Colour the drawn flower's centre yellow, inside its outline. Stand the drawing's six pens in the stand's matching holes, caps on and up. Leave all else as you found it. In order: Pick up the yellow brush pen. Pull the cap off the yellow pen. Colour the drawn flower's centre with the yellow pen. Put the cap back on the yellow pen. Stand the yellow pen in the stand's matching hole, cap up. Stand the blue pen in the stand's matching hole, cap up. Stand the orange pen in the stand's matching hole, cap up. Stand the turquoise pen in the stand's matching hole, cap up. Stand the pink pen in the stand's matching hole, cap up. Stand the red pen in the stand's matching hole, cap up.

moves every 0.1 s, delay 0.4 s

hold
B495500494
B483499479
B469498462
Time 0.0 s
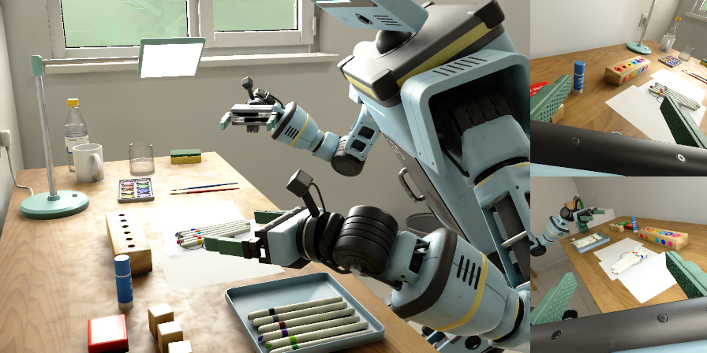C517 R487571597484509402401500516110e563604647 L488577444419515557557499582110e602603412

B461497453
B463497456
B476498470
hold
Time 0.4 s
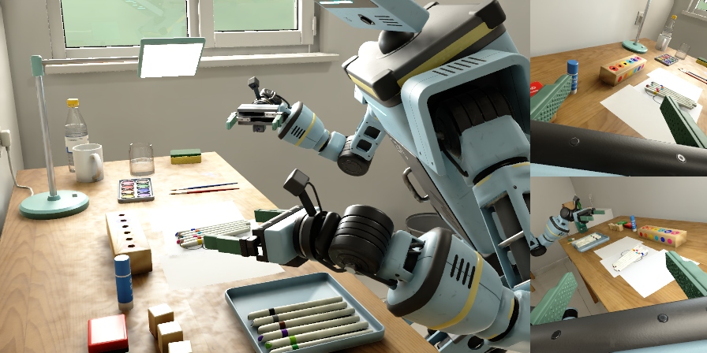C517 R493571602480509402402500520110e568604649 L488578449422516560561499579110e602603413

hold
hold
hold
hold
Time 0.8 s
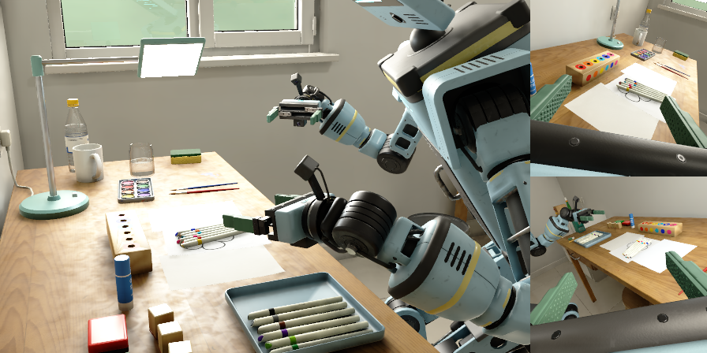C517 R517570615469509405405500531110e598604653 L495577464429515568569499572110e602603415

hold
hold
R496501495500501500488 L498495507497503502496
R491502489500501500475 L496488516493506506491
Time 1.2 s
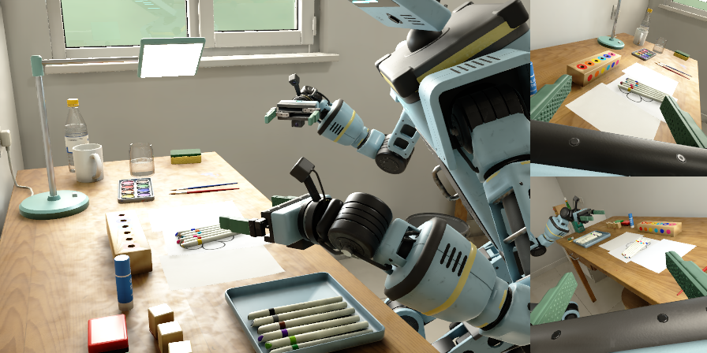C517 R515571614469509405405500531110e597604653 L493577464429515568569499572110e601603415

R483504480500502500500 L492482529487511511500
R476506474499503500487 L490479539482516515495
R474506471499503500500 L488481542480519518500
R473506469500503500500 L488485542479521520500
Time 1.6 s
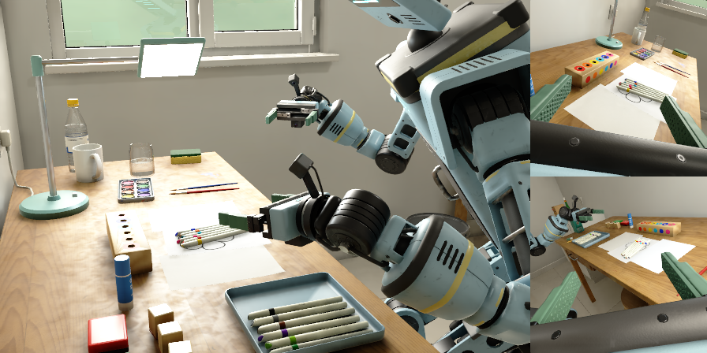C517 R514571613469509405405500531094e597604653 L493576466430516570571503570103e600602414

R472507468500504501488 L488490542478523522496
R470508466499505501500 L488495542477527525500e439494519
R468508464499505500487 L487499541477530528495e438504535
R465508461499504500500 L487503539478534530500e440499538
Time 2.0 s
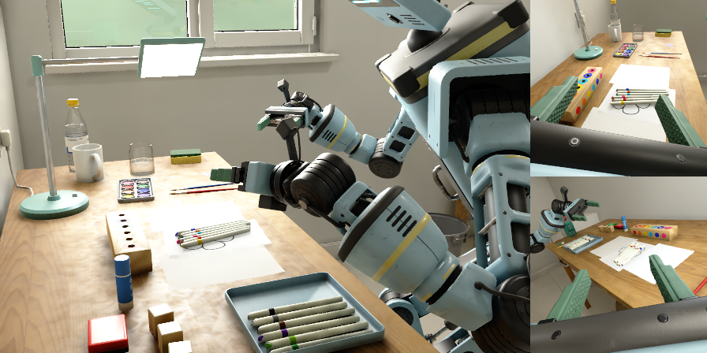C517 R504573601466509407406500535073e591606650 L488568482444522580581537546096e582596408

R464509459499505500488 L487508535479536532496
R464509458500505500500e473506471 L488513530481537533500
R465508460500505500500 L489517526484538533496
R468507464499505500500 L489519522486539533500
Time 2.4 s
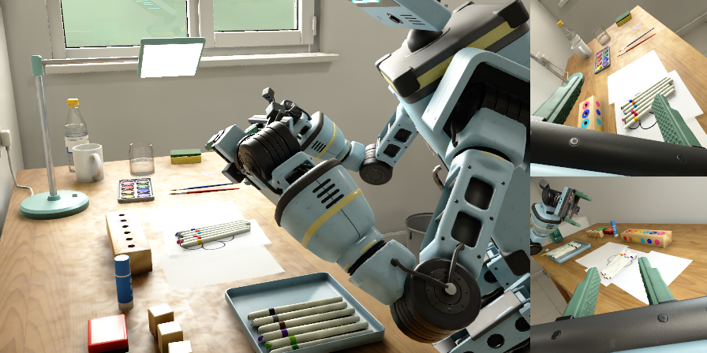C517 R491577586460507409408500540048e582609643 L483566499469534589567574495087e556592415

R474507470499504500500 L490520519487540533496
R482505479 L491520515488541533500
R488503487500502500500 L491521513490542532496
R494502494 L491523510491543531500
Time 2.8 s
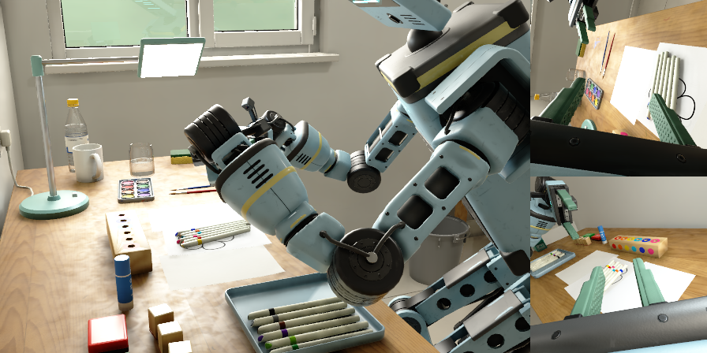C517 R476580568454506411411500546036e570611631 L477572512499551586510585449079e535587429

L491523508492543530495
L492521506492544529500e484478521
L493520505492545529495e486475515
R500500500 L493519504492545527500e489478514
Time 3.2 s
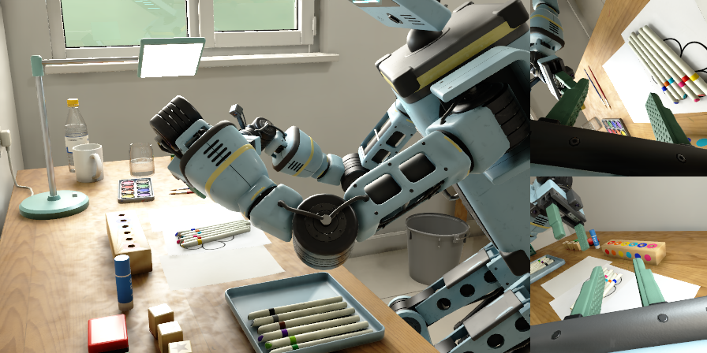C517 R469582560451506413413501549036e564611624 L473581518520570569439564452071e522579443

L494518504491546526495
L496515503490547524500
L497511503488545522500e494485512
L498508503488540519500e494480506
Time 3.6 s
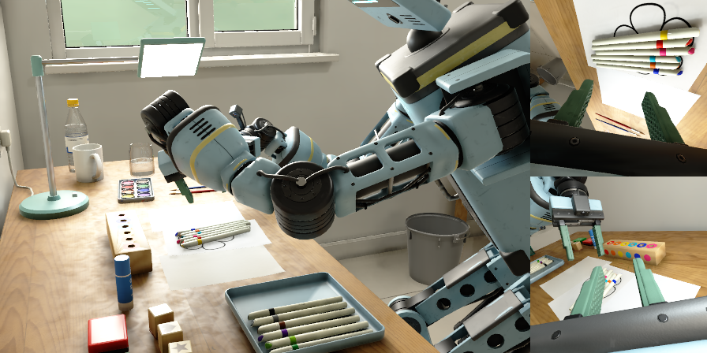C517 R469582560451506413413500549036e564611623 L469590520524587543403526502061e515570453

L499506503489534516500e496484504
L500505501492525511500e498492503
L500503501495516506500
L500502500497507502500
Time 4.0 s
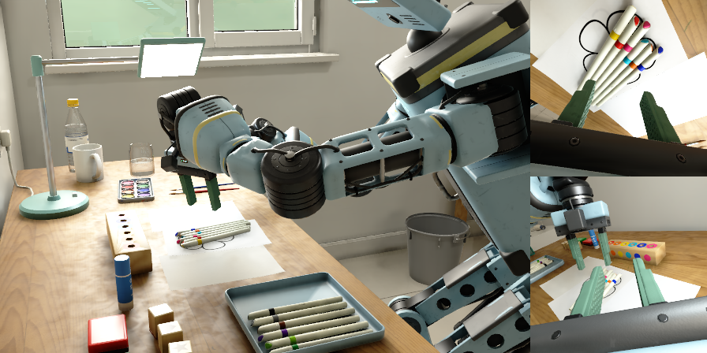C517 R469582560451506413413500549036e564611623 L468596522512598514422501562056e512563459

hold
hold
L500500501500500500460
L499504505500500500460
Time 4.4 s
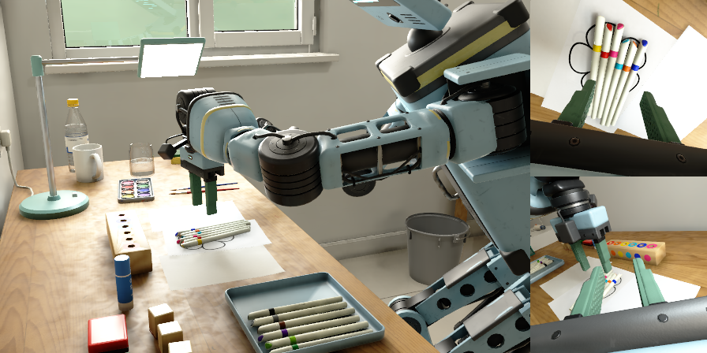C517 R469582560451506413413501549036e564611623 L467598522500600500446500584056e510559460

L498508509500500500460
L498512513500500500460
L497515516500501500500
L497516517
L497516516
